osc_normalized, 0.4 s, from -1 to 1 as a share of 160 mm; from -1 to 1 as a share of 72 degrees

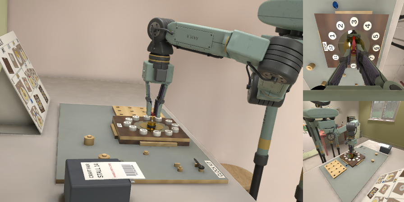R 612 20 90, 0 0 -100, -100 0 0, 13. Base. Camera 890 1080 383, -24 -94 -24, -97 22 11

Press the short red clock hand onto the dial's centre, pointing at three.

[0.000, -0.004, -0.102, 0.000, 0.000, 0.000, 1.00, 0.000, 0.000, 0.000]
